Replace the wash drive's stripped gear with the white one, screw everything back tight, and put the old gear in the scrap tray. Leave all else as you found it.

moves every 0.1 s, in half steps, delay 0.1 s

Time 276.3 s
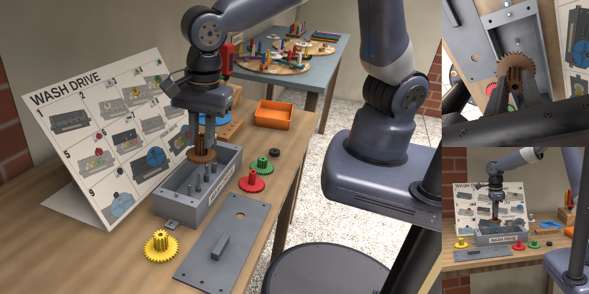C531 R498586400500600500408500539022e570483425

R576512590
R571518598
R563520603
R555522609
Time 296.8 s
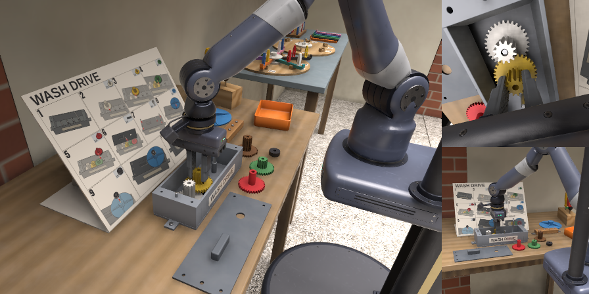C531 R493612401500600500408500539022e552496420

hold
hold
R502500500500500500522
hold
hold
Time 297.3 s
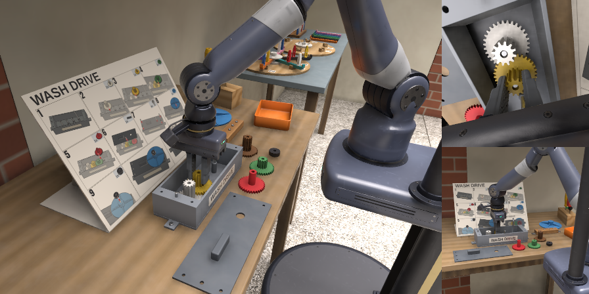C531 R493613401500600500408500539028e552496420

hold
R502498502
hold
R502488502
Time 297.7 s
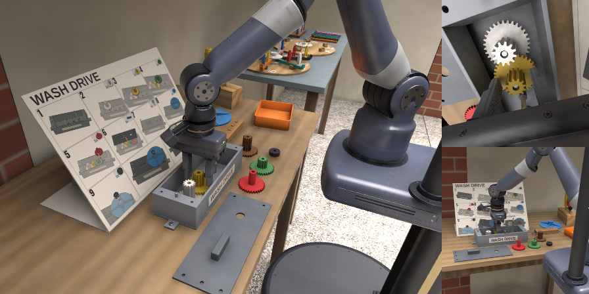C531 R493613401500600500408500539044e552496420

R502468500
R504450502
R510442503
R526448505
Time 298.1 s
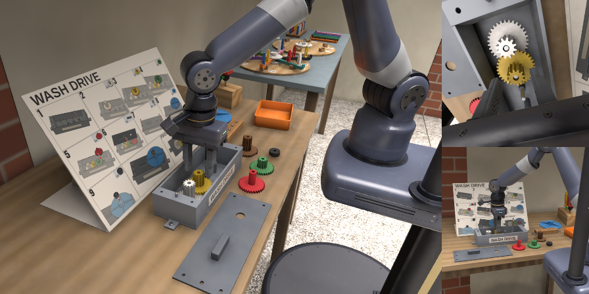C531 R494604402499600500408499539044e557492421

R544460508
R563478515
R581496522
R592514535
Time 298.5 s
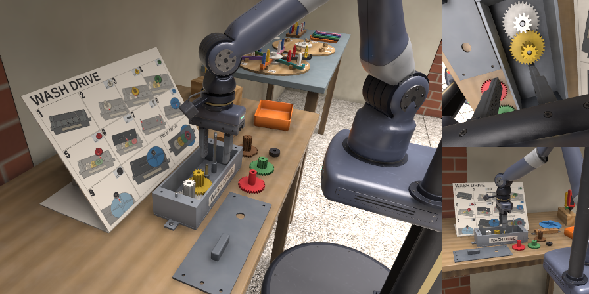C531 R507599405499600500408499539044e568485424

R596528551
R589536567
R576534574
R560530571
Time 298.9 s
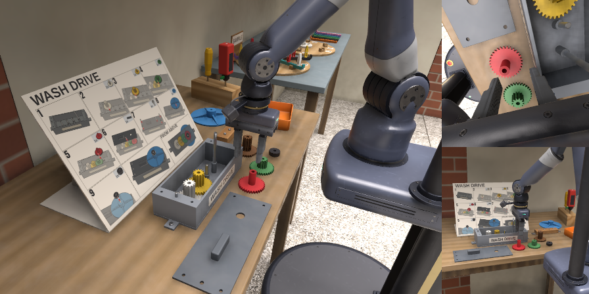C531 R525606418499600500408499539044e576480430

R545524562
R532518550
R522512537
R513506521
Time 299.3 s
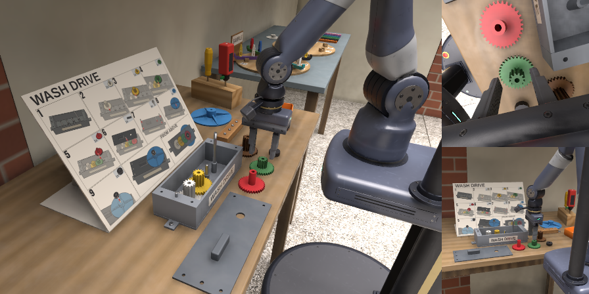C531 R533611429500600500408500539044e577480434

R506502508
R502500502
hold
hold
R500520502
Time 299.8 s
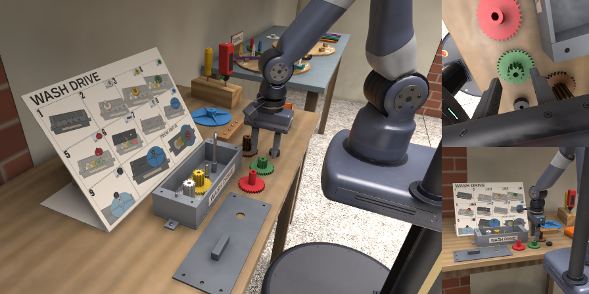C531 R533611430500600500408500539044e577480434

R500538502
R500538502
R500528500
R502516500498500500500
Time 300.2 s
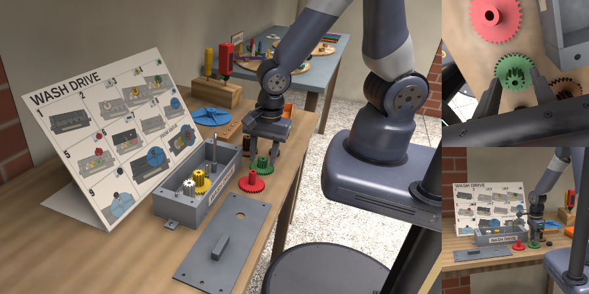C531 R533618430500600500408500539044e570482434

hold
hold
hold
R500498502500500500460
R500498502500500500460
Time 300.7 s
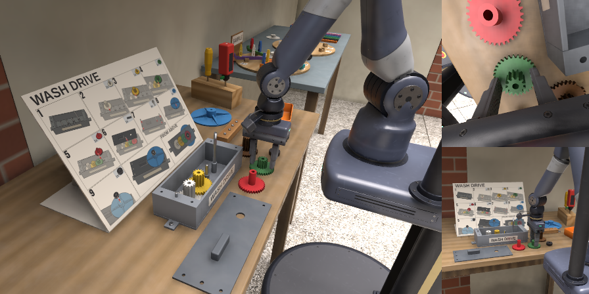C531 R533619430500600499408500539043e568483434

R500500500500500500461
R502500500
hold
hold
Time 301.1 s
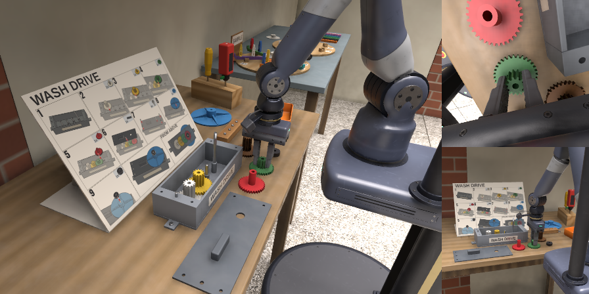C531 R533619430500600500408500539022e568483434

R500488502
R500470500
R496450494
R491432486
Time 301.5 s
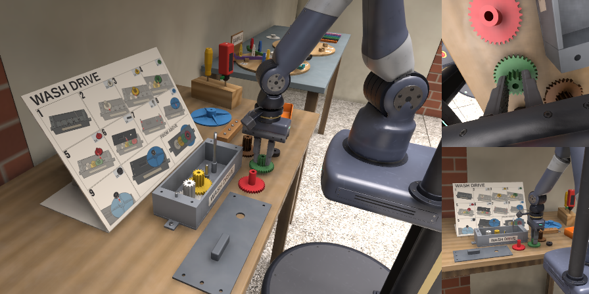C531 R533615430500600500408500539022e574481434

R479422471
R466416454
R453416444
R439418441
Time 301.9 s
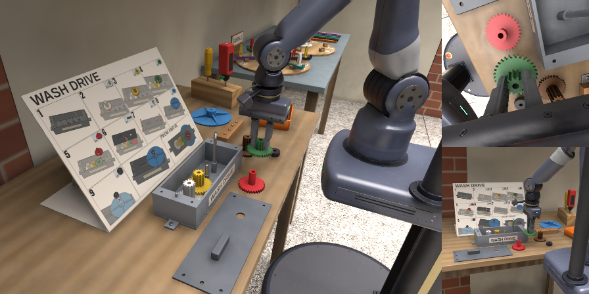C531 R527597422500600500408500539022e585477433

R426424450
R420434464
R421452480
R424470492
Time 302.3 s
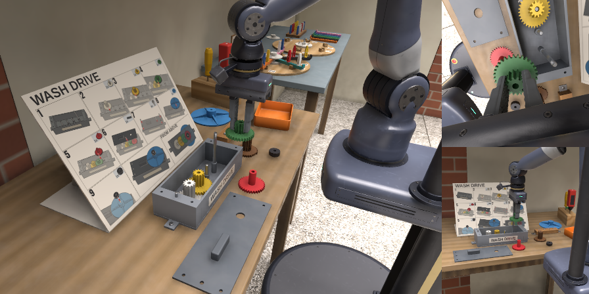C531 R511582412500600500408500539022e579479430

R438490499
R454508502
R470530502
R484550503
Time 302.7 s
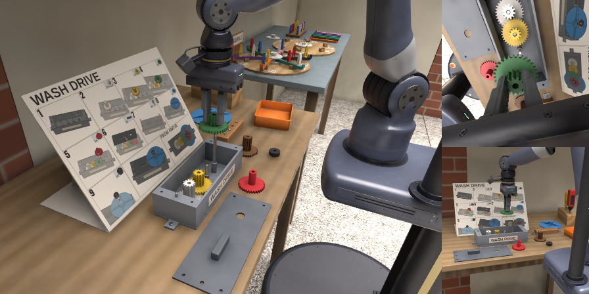C531 R498581411500600499408501539022e570483429

R496562502
R500566502
R502554500
R502540500
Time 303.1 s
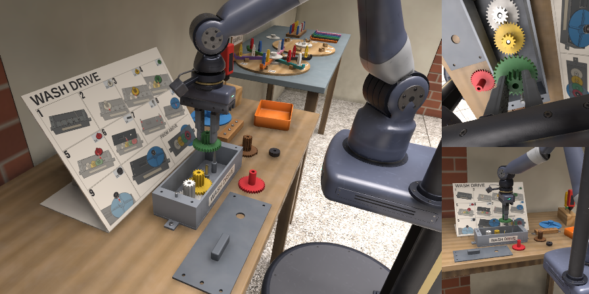C531 R497595411500600500408501539022e563487427

R502522502
R504508502
hold
hold
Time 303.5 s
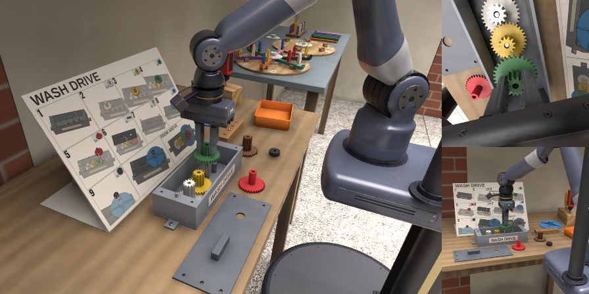C531 R497599411500600499408500539022e561488427

hold
R502508502
R502520502
R502522502
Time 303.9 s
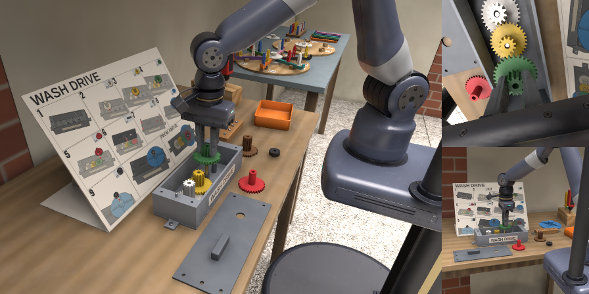C531 R497602412500600500408500539022e560489427

R502516500
R502514500
R502512500
R502510502
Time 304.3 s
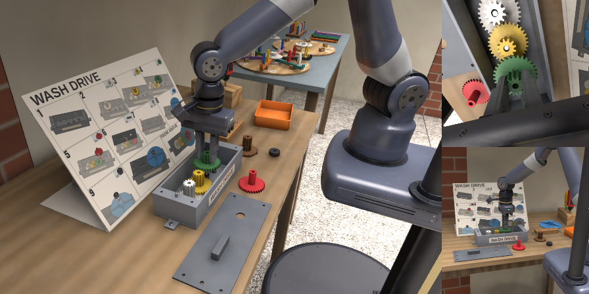C531 R497605411500600500408500539022e558490426

R502508502
R502504502
hold
hold
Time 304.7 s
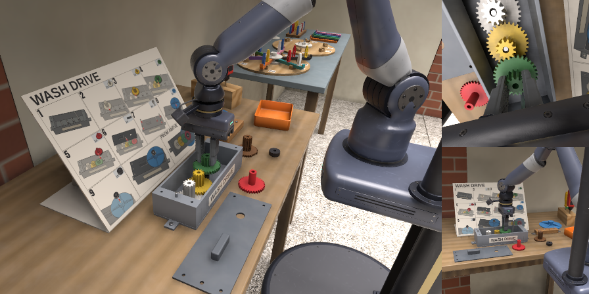C531 R497607411500600499408500539022e557490426

R502512500
R502524500
R502526502
R502518502
R502508502
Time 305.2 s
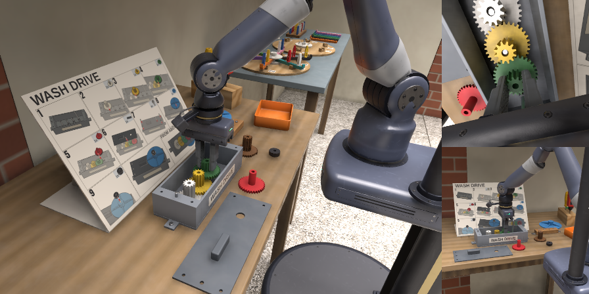C531 R497611411500600500408500539022e555493425

hold
hold
R502500500500500500522
hold
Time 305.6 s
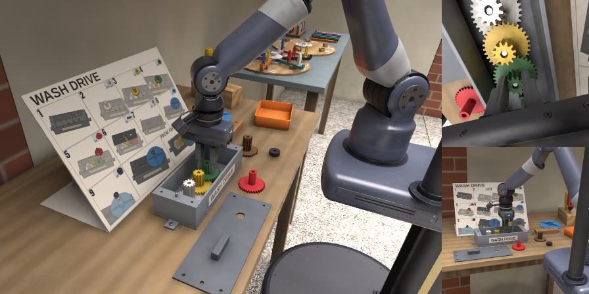C531 R497612412500600499408500539022e554493425

hold
hold
hold
hold
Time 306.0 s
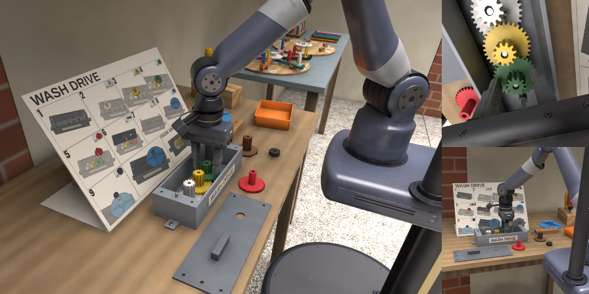C531 R497612411500600500408500539044e554493425

R502488502
R502468502
R504452498
R508444494
R519450487
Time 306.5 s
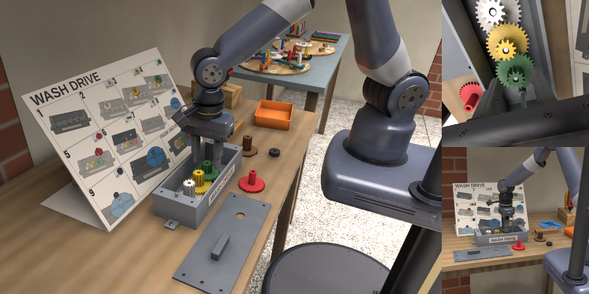C531 R497605411500600500408500539044e560489426

R531464478
R545484472
R555502473
R565518483
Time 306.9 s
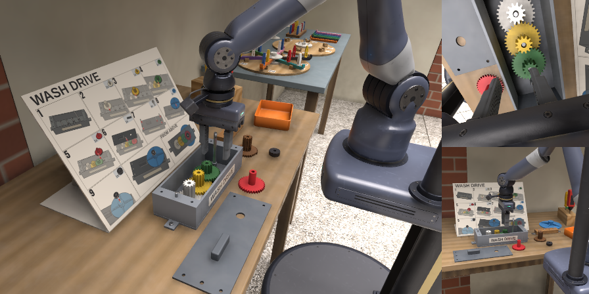C531 R505599406500600500408500539044e567485425

R570530502500500500500
R565532517
R559528529
R547520530
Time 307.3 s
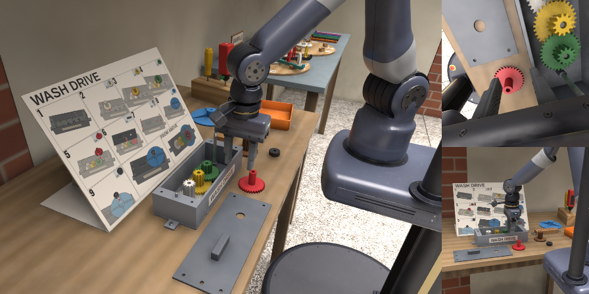C531 R519605407500600500408500539044e572482425

R533514524
R519508515
hold
R502500502
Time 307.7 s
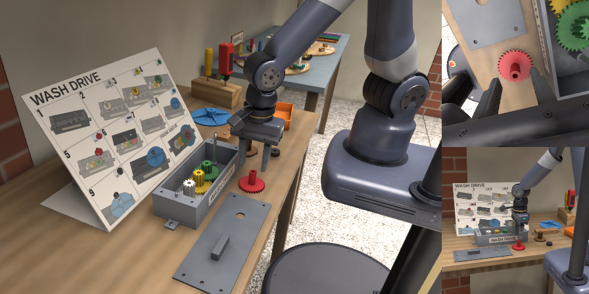C531 R525608411500600500408500539044e573482426

hold
hold
R502520502
R502538502
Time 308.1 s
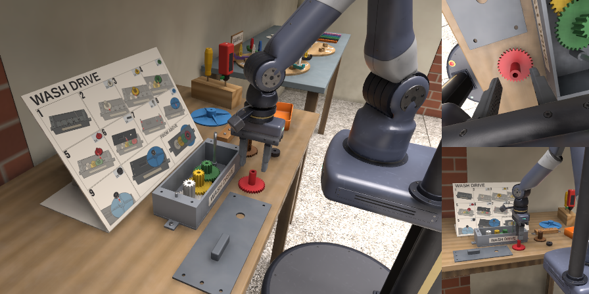C531 R525610411500600500408500539044e572482426

R502538502
R502530502
R502516502
hold
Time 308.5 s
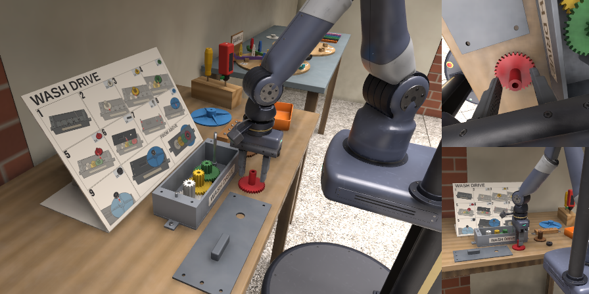C531 R525617411500600500408500539044e566485424

hold
R500498500500500500460
R500498500500500500460
R502500500500500500460
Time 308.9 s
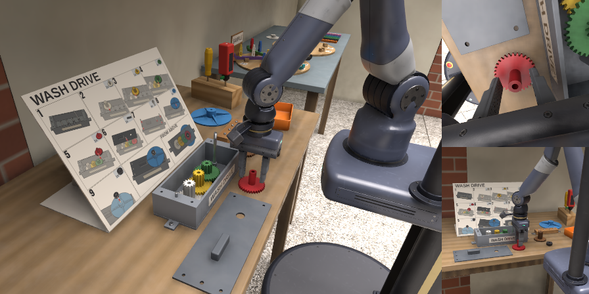C531 R525617411500600500408500539033e566485424

R502500502500500500467
hold
hold
R502494500
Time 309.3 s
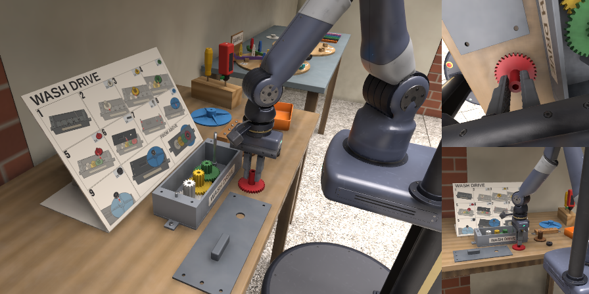C531 R525617411500600500408500539017e566485424

R502476500
R500456502
R498434504
R494416506
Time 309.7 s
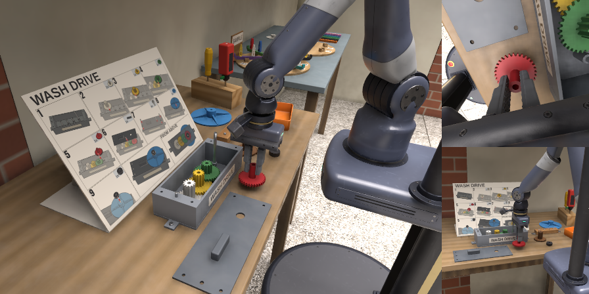C531 R525608411500600500408500539017e573482427

R484402509
R469394516
R451402524
R436418531
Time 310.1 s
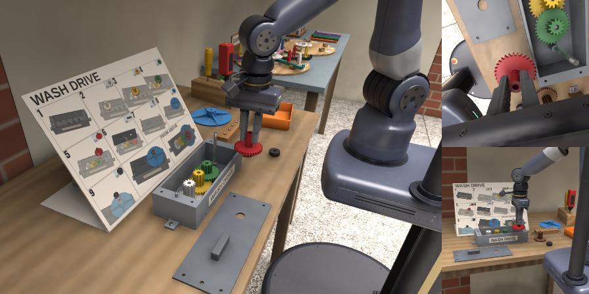C531 R518586414500600500408500539017e584477431

R434442531
R438462529
R449484525
R463502520
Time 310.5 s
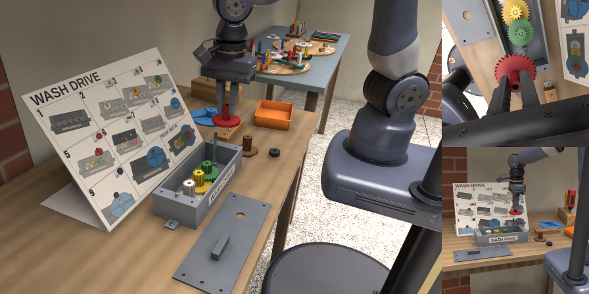C531 R505577420501600500408501539017e578479433

R479516511
R490522505
R498516504
hold
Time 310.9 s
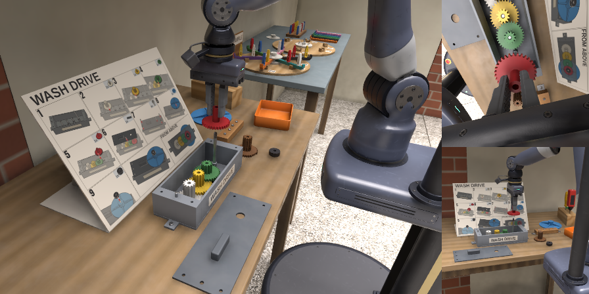C531 R501581422500600500408500539017e574481433

hold
hold
R500508500
R500516498
R502518500
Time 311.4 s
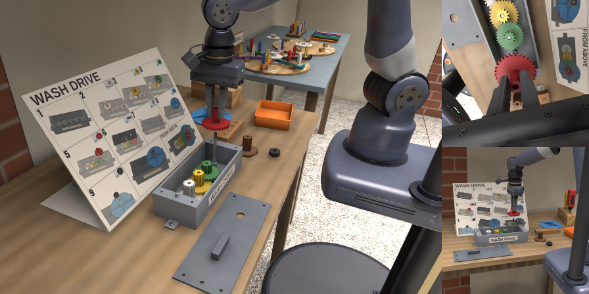C531 R501582422500600500408500539017e573481432

R502516500
R502514502
R502512502
R502510502
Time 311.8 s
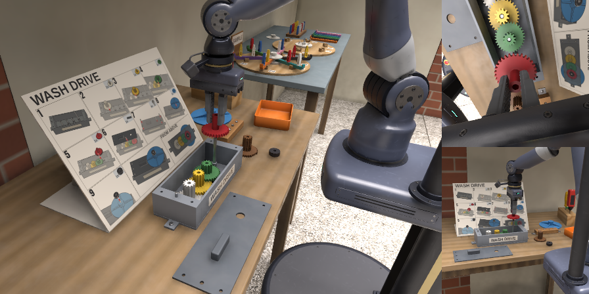C531 R501586422500600500408500539017e572482432

R502510500
hold
hold
hold
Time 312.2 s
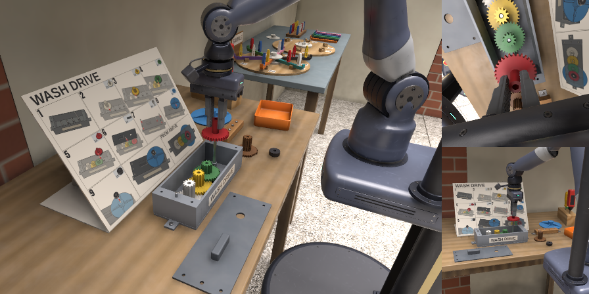C531 R501588422500600500408500539017e571482432

R502514502
R502530502
R502538502
R502538500
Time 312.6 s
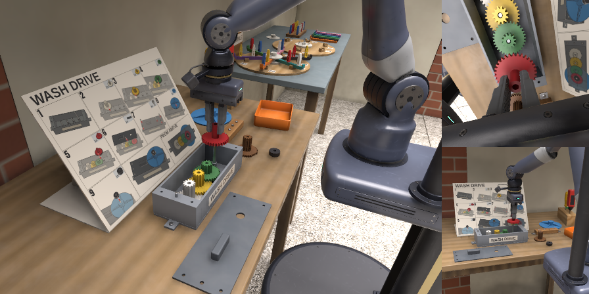C531 R501593422500600500408500539017e568484432

R502540500
R502540502
R502538502
R502536500
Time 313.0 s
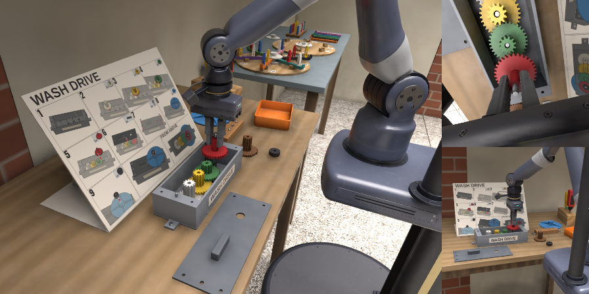C531 R501602422500600500408500539017e563486431

R502532500
R502524502
R502512502
hold
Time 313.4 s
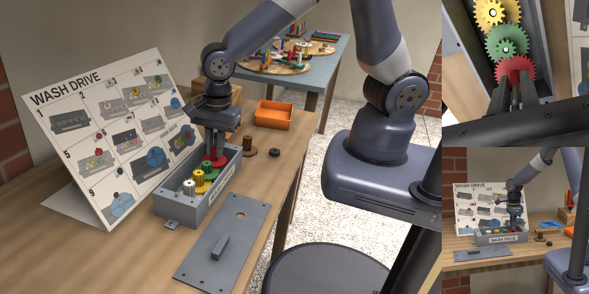C531 R501608422500600500408500539017e560488431

hold
R500500500500500500540
R500500500500500500540
R502500502500500500540
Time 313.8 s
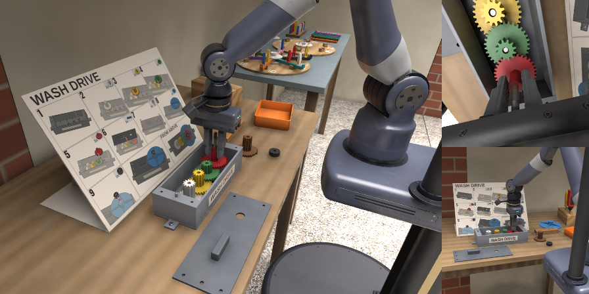C531 R501608422500600500408500539026e560488430

R502498502500500502536
hold
hold
hold
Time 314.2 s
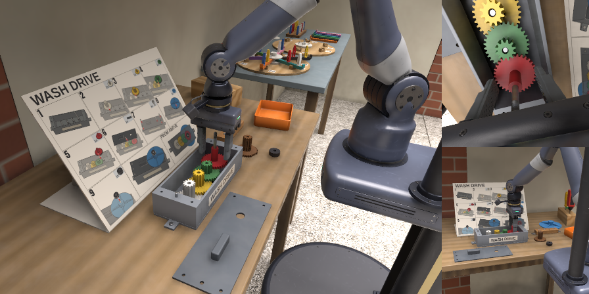C531 R501608422500600500408500539066e560488430

hold
R502488500500502500500
R502470498
R503456490500508500500
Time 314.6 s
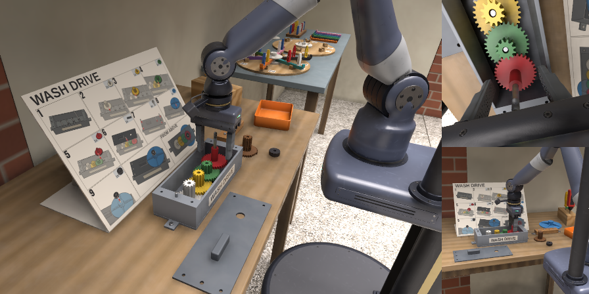C531 R501605421500600500408500540066e562487431

R503448478500516500500
R504452460500528500500
R507466442500540500500
R508484426500552500500
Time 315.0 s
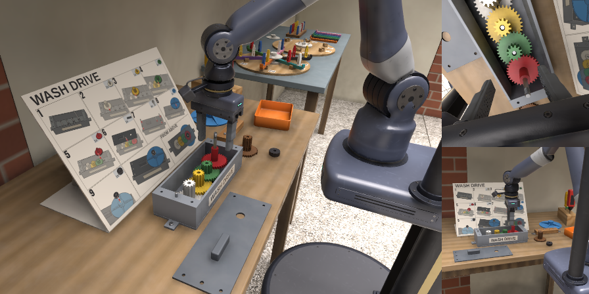C531 R502595413500600500418499558066e567484428

R508500412498562500500
R509516406498568500500
R509528402498572500500
R509534402498570500500
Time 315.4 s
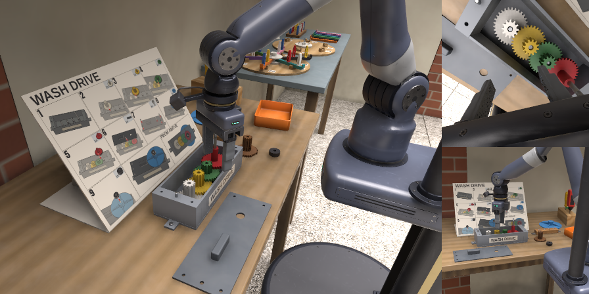C531 R503597395500600500451500587066e566486421

R509536404500570500500
R509536404500570500500
R509536408498566502500
R506532418498558502500
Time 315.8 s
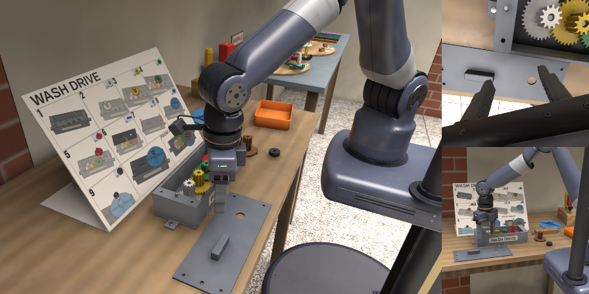C531 R505607371500600501507499600066e560494406

R505526432498550500500
R507520450498538500500
R506514464498528502500
R503506478498516502500
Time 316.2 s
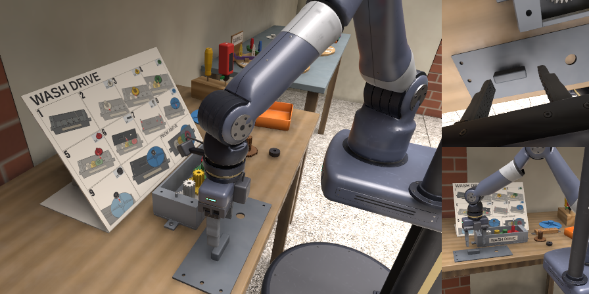C531 R506612359500600500537500593066e558499399

R500502492500506500500
hold
hold
R502498502
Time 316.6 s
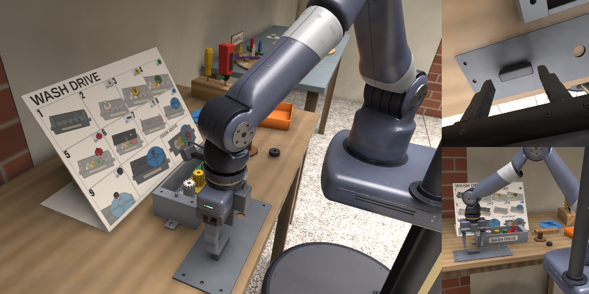C531 R506612357500600500539500592066e558500398

R502504502498500500510
R504518502
R504528502
R502532500
R502528500
